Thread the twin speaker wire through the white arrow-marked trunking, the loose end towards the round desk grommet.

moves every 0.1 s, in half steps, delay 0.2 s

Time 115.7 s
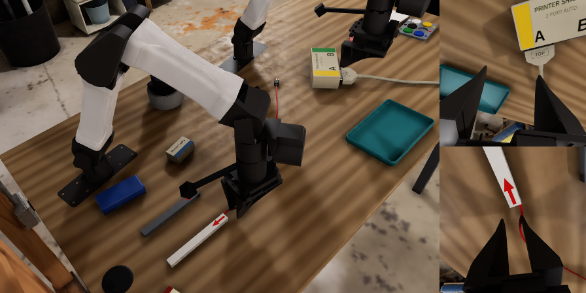C546 R500663355500600500443500582025 L577638454500600500562500578073

hold
hold
R501500501500486500500
R503496503499470499500
R500496503500462500500
R499494504500462500500
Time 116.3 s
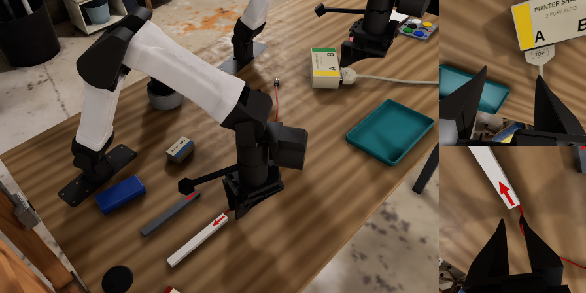C546 R500663355501600500449501586025 L577638454500600500562500578073

R501492504499462499500
R501492504500462497500
R501492501500462497500
R500492500499462499500
R500494503499462499500
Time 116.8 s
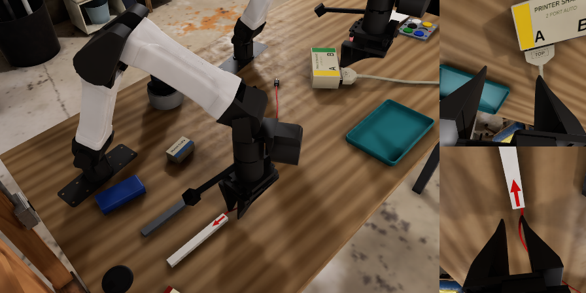C546 R500663355500600500425500566025 L577638454500600500562500578073

R500494503500462497500
R499492501500462497500
R500490503497460497500
R499490501497462497500
R497490500497462497500
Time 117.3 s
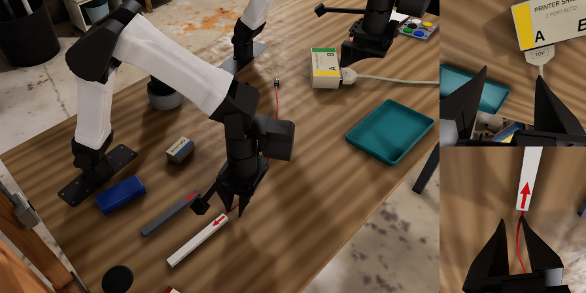C546 R500663356500600501408500539025 L577638454500600500562500578073

R497490500496462499500
R496490499496464499500
R496490496497476500500
R497490497
hold
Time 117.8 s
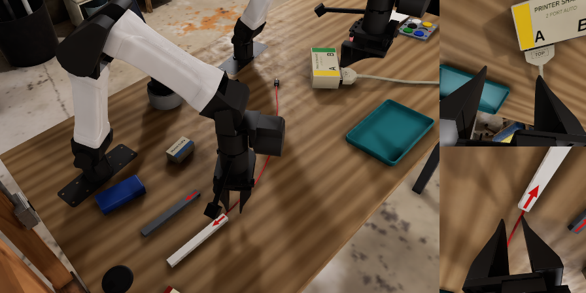C546 R500663357501600501400501508025 L577638454500600500562500578073

hold
R512496519497514500509
R526500541497530503506
R540502559497540503500
R543506567499540501500
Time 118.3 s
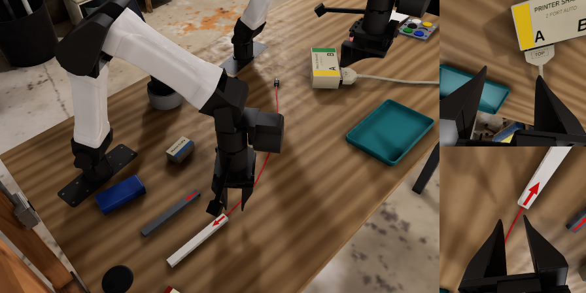C546 R501662360501600501400500509034 L577638454500600500562500578073

R541508571499540501500
R539508569497540503495
R537510561499540504500
R530510551500538503500
R519510531499524501500
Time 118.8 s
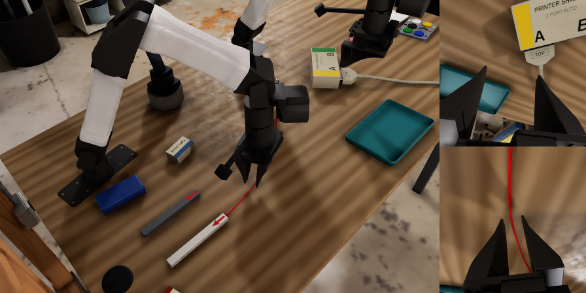C546 R511663376500600500410500543026 L577638454500600500562500578073

R508506514
hold
hold
R501498501500488500497
R503494500499476499496
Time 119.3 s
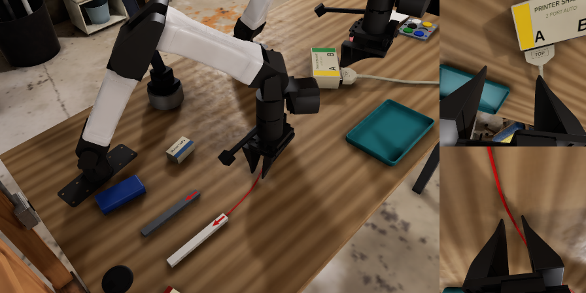C546 R514664381500600500416500555026 L577638454500600500562500578073

R501494501499468499500
R500494500499470499500
R499502499500480500500
R499512499500490500500
R499514501500496500500
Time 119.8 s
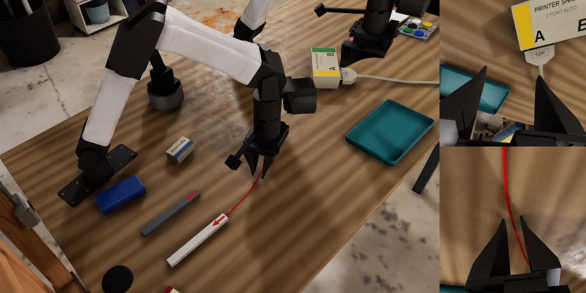C546 R514665381499600500407499538022 L577638454500600500562500578073

R499514501500498500497
R497514500500500500478
hold
hold
hold
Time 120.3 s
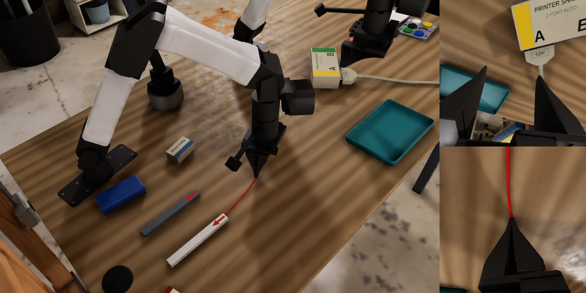C546 R513666381499600500407499536000 L577638454500600500562500578073

R501512496
R495498483499500499500
R486486466499502496500
R478484449499504496500
R475486443499504493500
R471488442499504493500
R463490441499504496500
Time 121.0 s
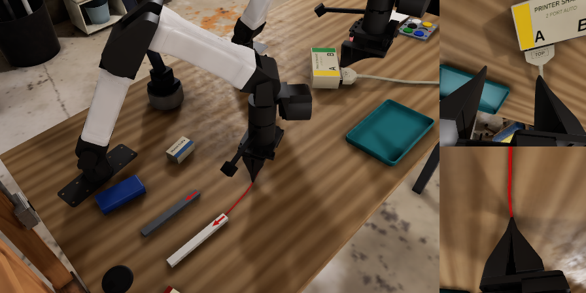C546 R510665376498600500407498537000 L577638454500600500562500578073

R456494443
R451496450499502499500
R458496460499502499500
R468496467499504499522
R481498480
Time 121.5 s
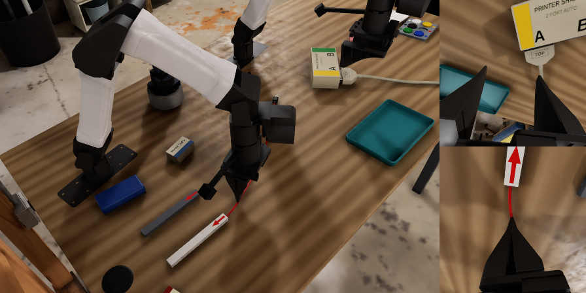C546 R501664363500600500408500540000 L577638454500600500562500578073

hold
R497496494
hold
hold
R514490526499496499500
R527488554500494500503
